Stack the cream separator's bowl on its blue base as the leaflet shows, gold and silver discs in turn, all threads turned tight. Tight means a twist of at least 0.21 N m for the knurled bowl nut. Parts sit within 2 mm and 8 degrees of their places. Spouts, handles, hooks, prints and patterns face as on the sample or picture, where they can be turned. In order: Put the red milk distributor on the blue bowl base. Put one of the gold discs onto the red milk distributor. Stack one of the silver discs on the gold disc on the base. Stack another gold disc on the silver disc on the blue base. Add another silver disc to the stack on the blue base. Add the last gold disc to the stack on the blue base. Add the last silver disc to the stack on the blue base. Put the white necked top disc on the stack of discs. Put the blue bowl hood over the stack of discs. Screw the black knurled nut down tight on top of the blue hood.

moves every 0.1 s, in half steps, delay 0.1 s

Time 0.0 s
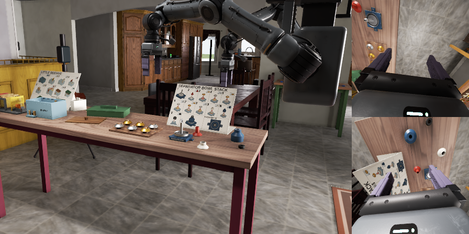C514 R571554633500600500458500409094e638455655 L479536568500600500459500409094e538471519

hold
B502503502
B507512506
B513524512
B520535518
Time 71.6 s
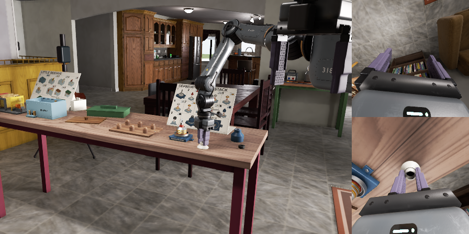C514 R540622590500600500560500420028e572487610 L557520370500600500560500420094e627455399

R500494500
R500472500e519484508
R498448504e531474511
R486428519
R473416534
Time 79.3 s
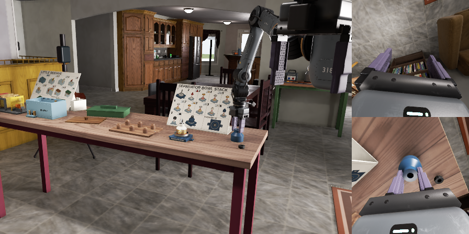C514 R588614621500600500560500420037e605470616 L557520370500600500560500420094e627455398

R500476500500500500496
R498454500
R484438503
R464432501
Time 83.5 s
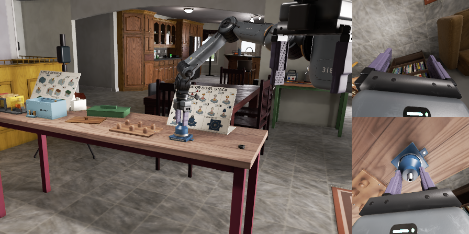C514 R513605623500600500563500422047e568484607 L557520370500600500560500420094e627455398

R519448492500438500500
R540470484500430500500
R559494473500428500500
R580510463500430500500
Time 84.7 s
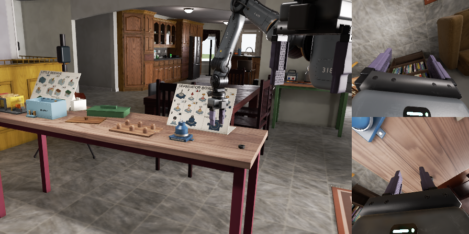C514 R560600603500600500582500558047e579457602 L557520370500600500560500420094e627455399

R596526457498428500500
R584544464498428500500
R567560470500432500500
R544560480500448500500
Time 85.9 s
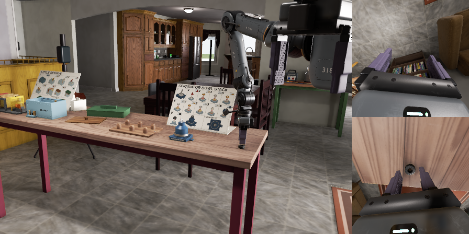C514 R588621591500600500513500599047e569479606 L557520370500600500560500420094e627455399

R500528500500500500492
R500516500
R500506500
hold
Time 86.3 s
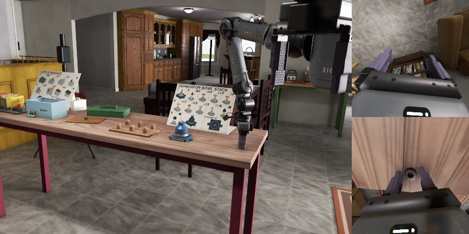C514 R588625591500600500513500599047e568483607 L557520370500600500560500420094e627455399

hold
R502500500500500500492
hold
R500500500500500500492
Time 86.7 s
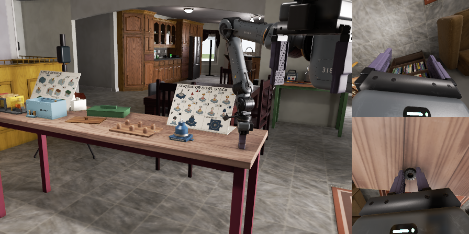C514 R588625591500600500513500599031e568483607 L557520370500600500560500420094e627455398

hold
hold
R500476500500490500500
R498450502500476500492
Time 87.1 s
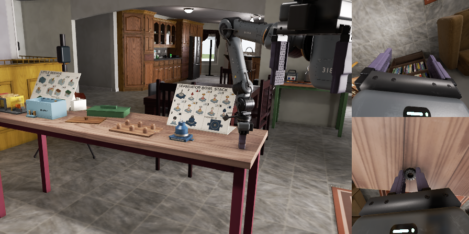C514 R588625591500600500512500599030e568483607 L557520370500600500560500420094e627455398

R481436510500458500500e523424490
R460436516500440500500
R435446528500432500500
R416460538500430500500
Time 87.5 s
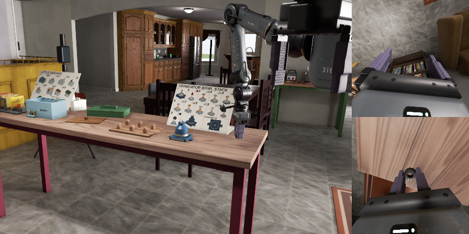C514 R582611594500600500476500597030e572468604 L557520370500600500560500420094e627455398

R406466542500430500500
R404466541500432500500
R402466543500432500500
R401466545500432500500
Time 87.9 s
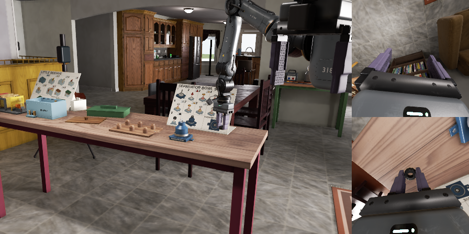C514 R561603603500600500430500572030e572459599 L557520370500600500560500420094e627455398

R402466543500432500500
R402468543500430500500
R400476543500430502500
R401486545500432502500
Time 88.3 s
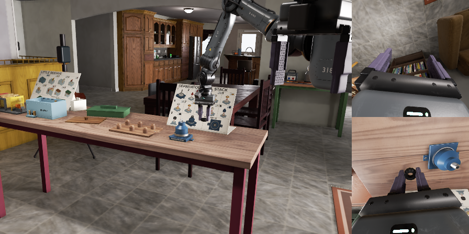C514 R539596612500600500404500526030e568457595 L557520370500600500560500420094e627455398

R402496543502432500500
R408500542502434500500
R427502533500450500500
R450500523500468502500
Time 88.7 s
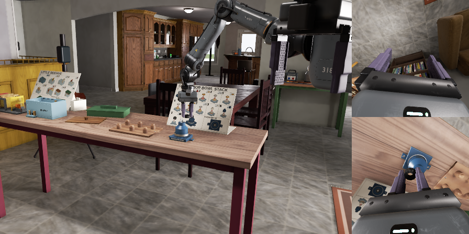C514 R518595621501600500403501477030e560464593 L557520370500600500560500420094e627455398

R475500512500484502500
R492500503
hold
hold
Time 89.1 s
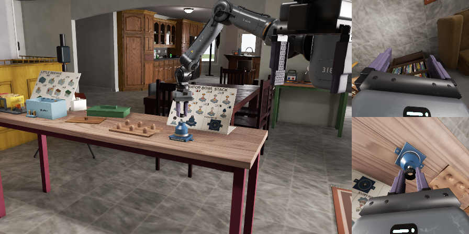C514 R513595623500600500406500467030e558468592 L557520370500600500560500420094e627455398

R502516498
R502530498
R502532498
R500524500
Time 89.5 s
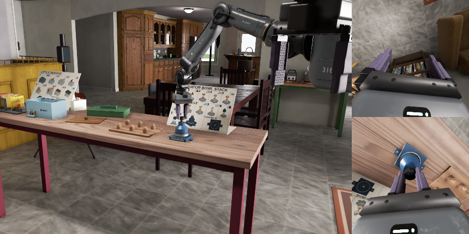C514 R514599623500600500405500467030e557470593 L557520370500600500560500420094e627455398

hold
R500504500
hold
hold
R500502500500546500500
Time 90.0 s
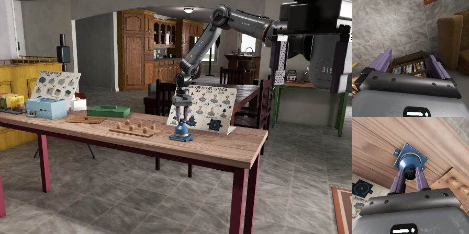C514 R513601623500600500405500467030e557473594 L557520370500600500560500420094e627455398

R500502500500590500500
R500502500500606500500
R500502500500608500500
R500502500500610500500
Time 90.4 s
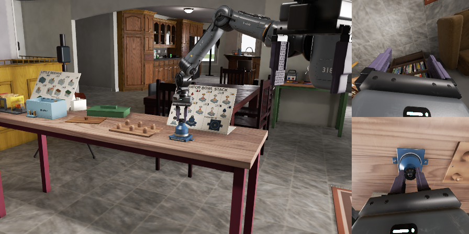C514 R513601623500600500405500530030e559474597 L557520370500600500560500420094e627455398

R500502500500610500500
R500502500500608500500
R500502500500608500500e520518522
R500502500500608500500
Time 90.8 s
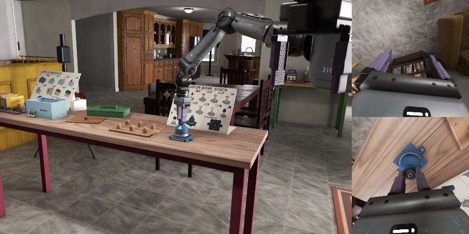C514 R513601623500600500467500594030e565477602 L557520370500600500560500420094e627455398

R500502500500608500500
R500502500500608500500
R500502500500606500500
R500502500500608500500
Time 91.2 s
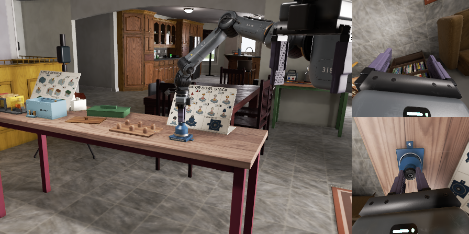C514 R513601623500600500546500589030e568480605 L557520370500600500560500420094e627455398

R500502500500608500500
R500502500500608500500
R500502500500608500500
R500502500500606500500
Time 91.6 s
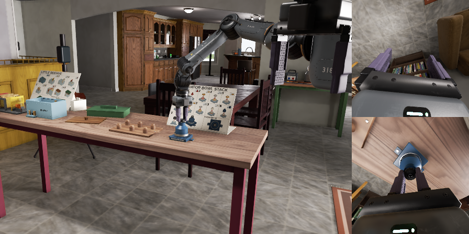C514 R513601623500600500593500536030e569482607 L557520370500600500560500420094e627455398

R500502500500608500500
R500502500500608500500
R500500500500608500500
R500500500500608500500
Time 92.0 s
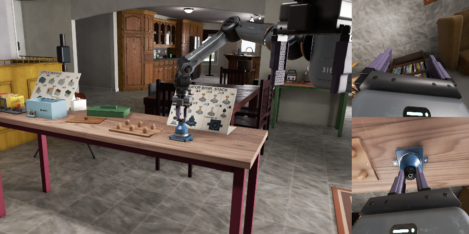C514 R514602623500600500590500457030e571484609 L557520370500600500560500420094e627455398

R500500500500608500500e511516509
R500500500500608500500
R500500500500606500500
R500500500500606500500
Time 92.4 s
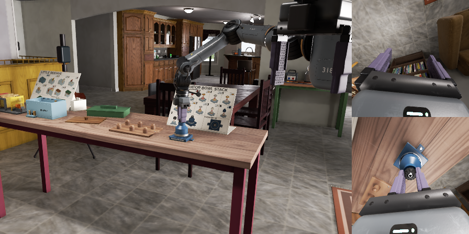C514 R514602623500600500521500402030e573488611 L557520370500600500560500420094e627455398

R500500500500608500500
R500500500500608500500
R500500500500608500500
R500500500500608500500
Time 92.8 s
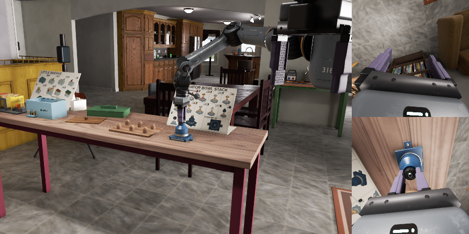C514 R514602623500600500452500413030e574489611 L557520370500600500560500420094e627455398

R500500500500602500510
R500500500500574500507
R500500500500542500500
R500500500500518500500
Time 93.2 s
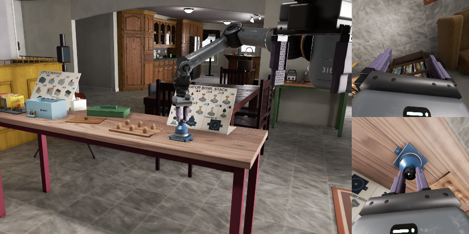C514 R514602623500600500408500462030e575491612 L557520370500600500560500420094e627455398

hold
hold
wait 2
R500500500500454500500e504502502
R500500500500408500500
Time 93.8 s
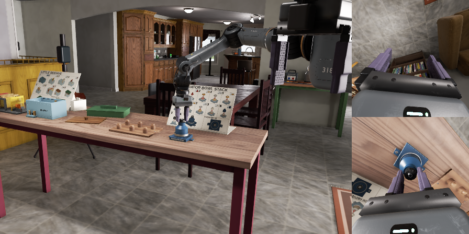C514 R514602623500600500409500459037e575492612 L557520370500600500560500420094e627455398

R500500500500394500500
R500500500500394500500
R500500500500392500500
R500500500500392500500
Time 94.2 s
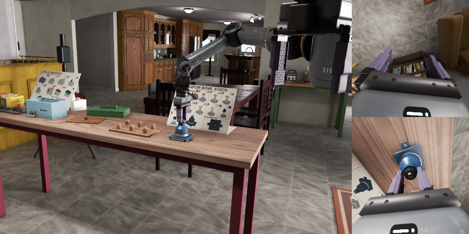C514 R513602623500600500466500406037e574489611 L557520370500600500560500420094e627455399

R500500500500392500500
R500500500500392500500
R500500500500392500500
R500500500500392500500
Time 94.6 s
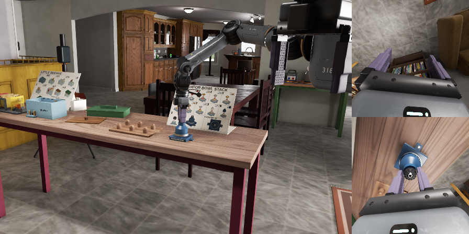C514 R513602623500600500545500411037e572486610 L557520370500600500560500420094e627455399

R500500500500392500500
R500500500500392500500
R500500500500394500500
R500500500500392500500e494494495
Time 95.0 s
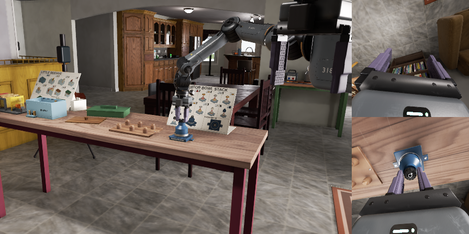C514 R514602623500600500593500463037e571484609 L557520370500600500560500420094e627455399

R500500502500392500500
R500500502500392500500
R500500500500392500500
R500500498498394500500
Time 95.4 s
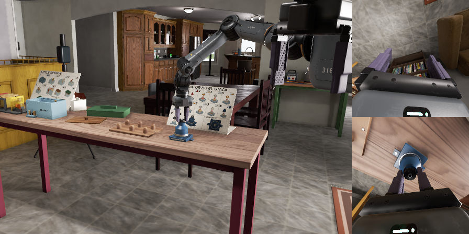C514 R513602623500600500591500542037e569482607 L557520370500600500560500420094e627455399

R500500500498394500500
R500500500500392502500
R500502500500392502500
R500500500500392500500
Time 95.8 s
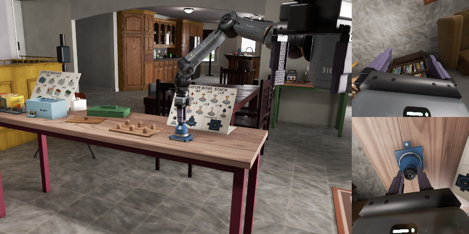C514 R514602623500600500521500598037e566479604 L557520370500600500560500420094e627455399

R500500500500392500500
R500500500500392500500
R500500500500394500500e489492489
R498500500500394500500
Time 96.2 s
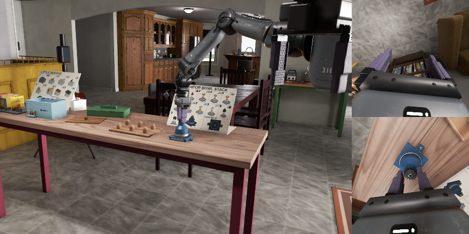C514 R514602623500600500443500582037e563476601 L557520370500600500560500420094e627455399

R500500500500392500500
R500500500500392500500
R500500500500392500500
R500500500498398500492
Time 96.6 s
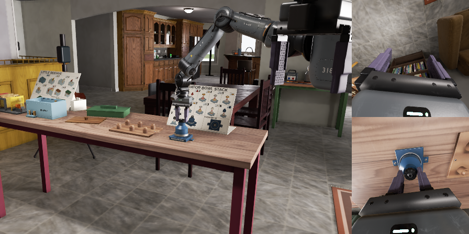C514 R513602623500600500403500525037e560474598 L557520370500600500560500420094e627455399

R500500500498428500500
R500500500500460500500
R500500500500482500500
R500500500500496500492
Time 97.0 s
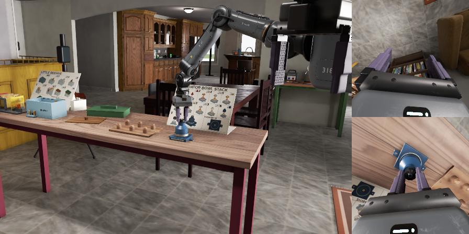C514 R513602623500600500405500469031e557473594 L557520370500600500560500420094e627455399

hold
R500500500500500500492
hold
hold
R500500500500546500500
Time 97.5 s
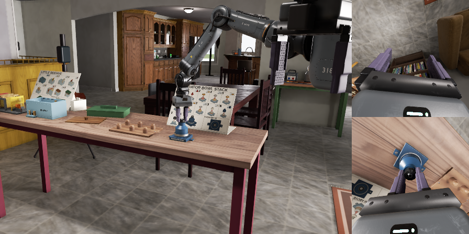C514 R513602623500600500406500467030e557473594 L557520370500600500560500420094e627455399

R500500500500592500500
R500500500500606500500
R500500500500608500500
R500500500500608500500
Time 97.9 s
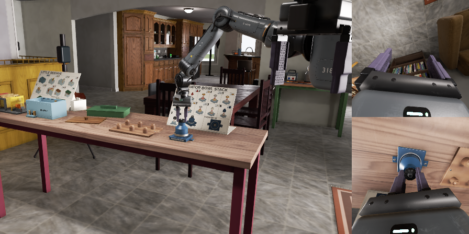C514 R513602623500600500405500530030e561475598 L557520370500600500560500420094e627455399

R500500500500608500500
R500500500500608500500
R500500500500608500500
R500500500500608500500
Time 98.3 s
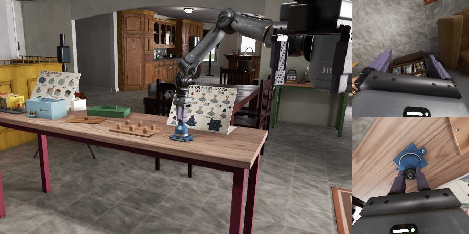C514 R513602623500600500448500586030e564477601 L557520370500600500560500420094e627455399

R500500500500608500500
R500500500500606498500
R500500500500606498500
R500500500500608500500
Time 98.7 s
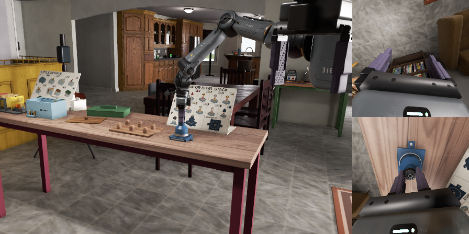C514 R513602623500600500527500596030e566479604 L557520370500600500560500420094e627455399

R500500500500608500500e515520515
R500500500500608500500
R500500500500608500500
R500500500500608500500
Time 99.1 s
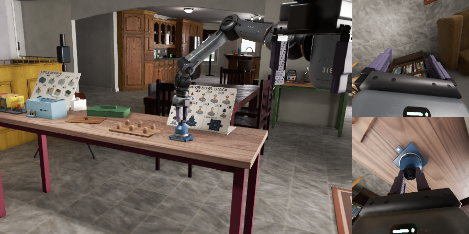C514 R513602623500600500589500546030e570483607 L557520370500600500560500420094e627455399

R500500500500608500500
R500500500500608500500
R500500500500608500500
R500500500500606500500
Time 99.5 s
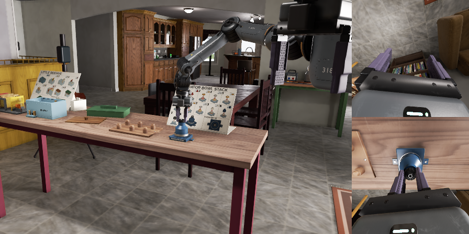C514 R513602623500600500594500466030e571485609 L557520370500600500560500420094e627455398

R500500500500608500500
R500500500500608500500
R500500500500608500500
R500500500500608500500
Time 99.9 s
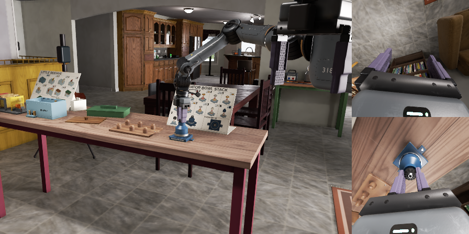C514 R513602623500600500540500408030e573487610 L557520370500600500560500420094e627455399

R500500500500608500500
R500500500500608500500
R500500500500608500500
R500500500500608500500e509516507
